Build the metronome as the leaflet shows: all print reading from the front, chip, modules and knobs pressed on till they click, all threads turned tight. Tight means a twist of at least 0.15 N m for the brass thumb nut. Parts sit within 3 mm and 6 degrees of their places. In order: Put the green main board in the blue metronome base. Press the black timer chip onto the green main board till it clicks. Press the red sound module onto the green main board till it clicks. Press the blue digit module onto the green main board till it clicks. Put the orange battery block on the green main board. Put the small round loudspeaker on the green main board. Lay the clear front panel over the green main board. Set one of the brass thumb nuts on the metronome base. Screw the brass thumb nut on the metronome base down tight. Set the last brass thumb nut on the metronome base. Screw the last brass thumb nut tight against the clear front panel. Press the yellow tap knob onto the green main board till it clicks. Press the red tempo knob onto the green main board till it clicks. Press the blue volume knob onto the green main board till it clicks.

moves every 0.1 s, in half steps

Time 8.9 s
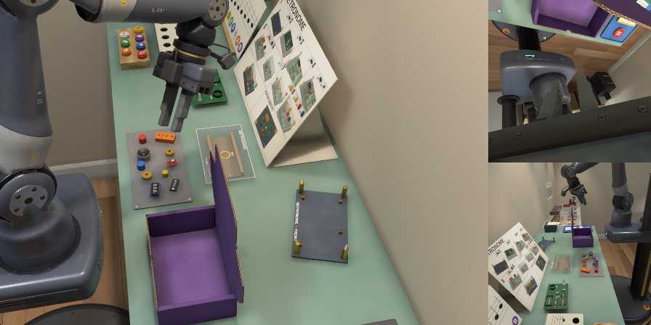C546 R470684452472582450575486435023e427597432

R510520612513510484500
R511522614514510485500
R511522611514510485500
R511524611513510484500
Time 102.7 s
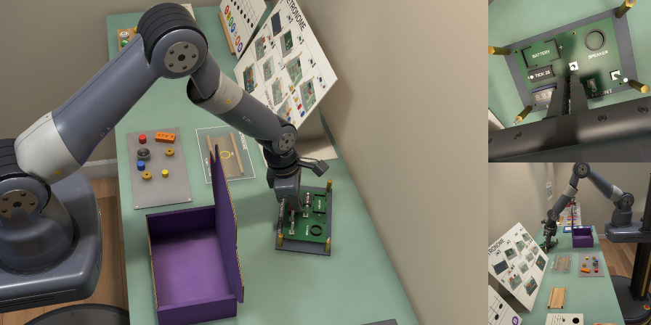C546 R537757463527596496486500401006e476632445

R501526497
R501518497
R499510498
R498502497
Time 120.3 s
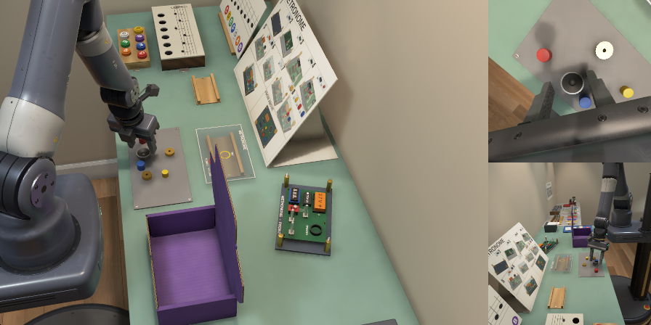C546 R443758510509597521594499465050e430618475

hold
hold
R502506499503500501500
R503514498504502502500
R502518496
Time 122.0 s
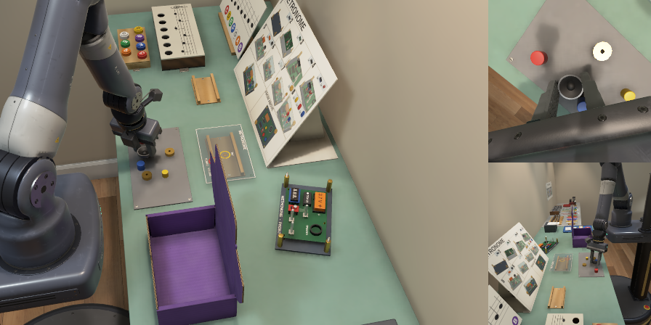C546 R445759510509597523592501461034e432621477

R554450497500518500500
R582450502500524500500
R599456507500524500500
R605464508500522500500
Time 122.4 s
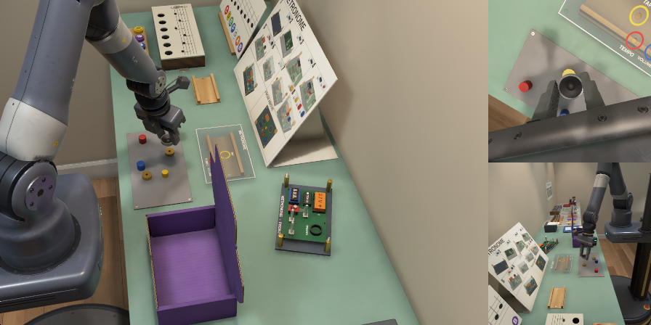C546 R463749511512597521585501447034e437615468

R607472507500520500500
R608476505499520498500
R609480500499520498500
R608482491500518500500
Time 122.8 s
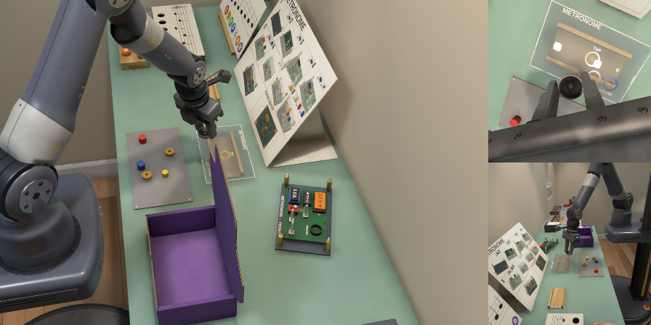C546 R486745512515597518576501435034e446617465

R608484481502518499500
R606488473501518497500
R601490464499518498500
R598492452500518500500
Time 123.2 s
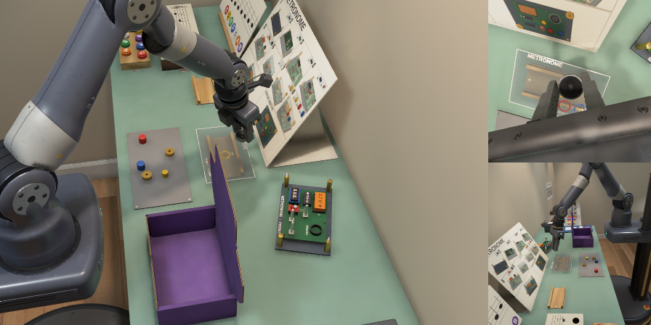C546 R509743507517597516566501425034e456621461

R591492438502518499500
R582496429501520497500
R574498420499520498500
R568500412500518500500
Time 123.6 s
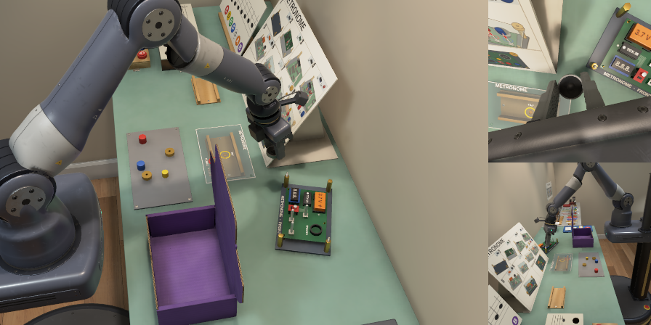C546 R527742491520597514555501416034e464623453

R561502405500518500500
R552504403499518498500
R547506399499520498500
R543508397500520500500
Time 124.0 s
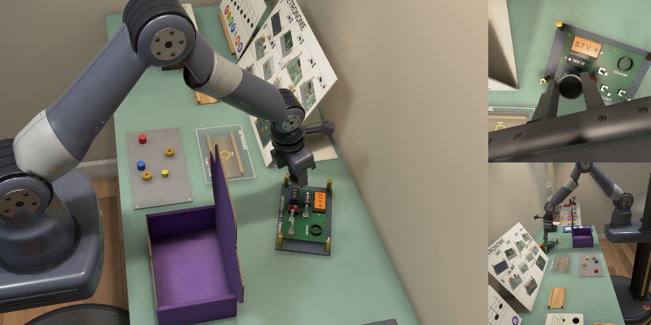C546 R539744470521597511542501409034e471625443

R541512397500522500500
R538516401499524498500
R533522421499526498500
R528526442500524500500
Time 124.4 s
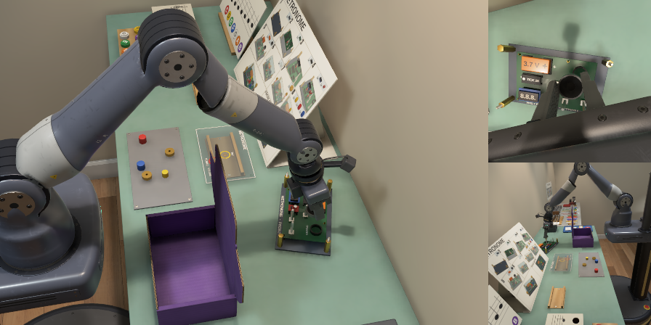C546 R547748452523597507525501403034e477628434

R517532469500516500500
R505536489
R497522499
hold
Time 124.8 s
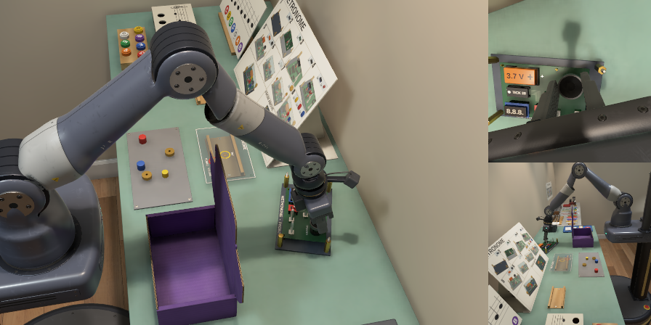C546 R548754449523597506521501402034e480633433

R497498499
hold
hold
R498502501
R498506504
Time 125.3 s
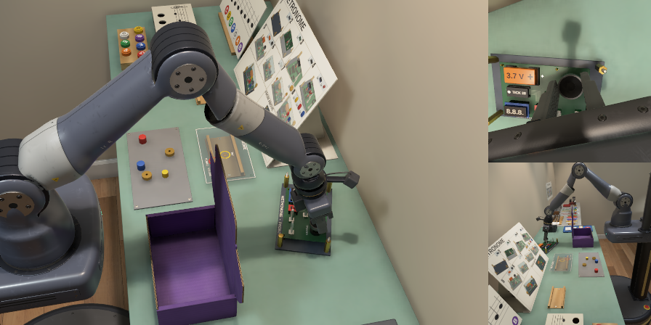C546 R548755450523597506521501402034e481633433

R498510504498500501500
R498512501
R499514498
R498512497
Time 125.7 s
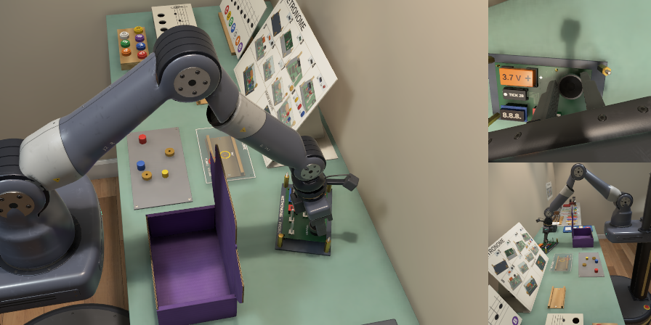C546 R548758450523597505521500402034e482635434

hold
R497500499
hold
hold
R497500499500500500510
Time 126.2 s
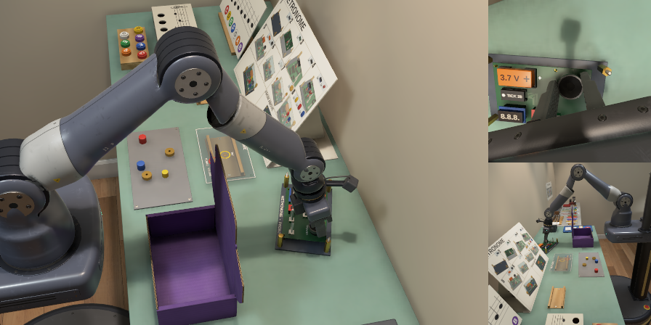C546 R548758450523597505521500402034e482635434

R497500499500500500508
hold
hold
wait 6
R497478499
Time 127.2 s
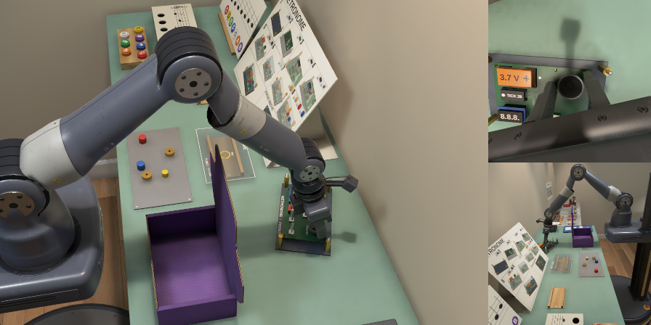C546 R548759450523597505521500402042e482636434

R496456498
R496432498502500499500
R497420502506506498540
R489436522520528491540
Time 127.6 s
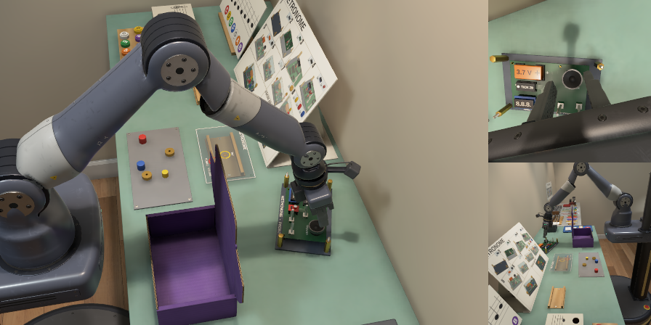C546 R548746450524597506519502402046e476627433

R477464545536548485538
R468480570542552483500
R461484588542550483500
R452490596537544487500
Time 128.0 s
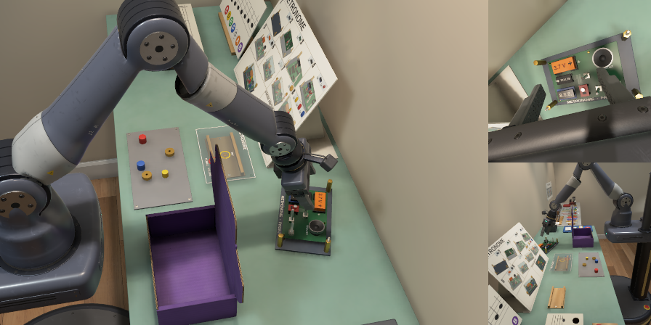C546 R542740464540589521484529405082e469620436

R448494597534538489500
R445498594530532491500
R443498590527528493500
R435500589525526495500
